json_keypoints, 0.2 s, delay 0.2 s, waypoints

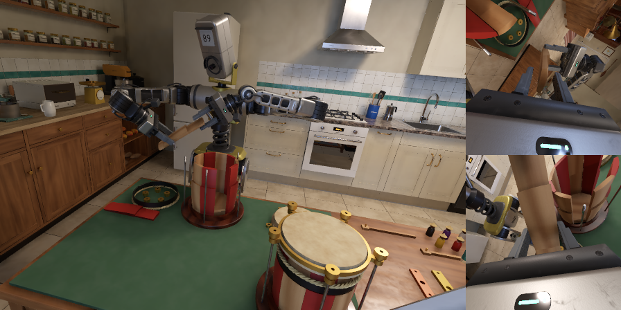R 449 -78 277, -49 60 -63, 86 46 -22, 54. L 411 24 343, 28 -77 -57, 43 -43 79, 40. Base. Camera 1272 341 572, -91 -19 -36, -23 97 8
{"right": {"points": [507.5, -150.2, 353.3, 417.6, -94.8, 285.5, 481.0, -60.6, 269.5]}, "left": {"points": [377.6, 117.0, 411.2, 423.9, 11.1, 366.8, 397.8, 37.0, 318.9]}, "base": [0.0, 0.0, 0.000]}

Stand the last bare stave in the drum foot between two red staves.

{"right": {"points": [507.0, -150.6, 353.4, 421.4, -92.8, 284.5, 476.3, -63.2, 270.7]}, "left": {"points": [377.0, 117.2, 411.2, 415.1, 20.0, 351.0, 406.3, 28.7, 334.9]}}
